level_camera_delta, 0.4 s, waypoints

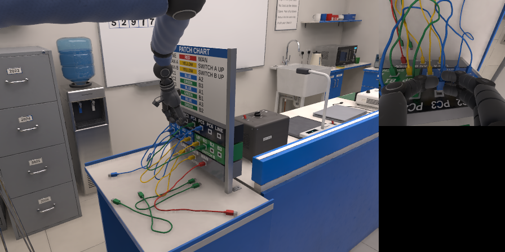R -66 417 1204, 16 94 29, -56 -16 81, 6, tips 0 -18 161, 15 8 160, -15 13 160. Base. Camera 1464, -1 34 94, 100 2 0

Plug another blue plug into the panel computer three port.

R508502506500500500494t500517489i500488493m500489494 B500500500
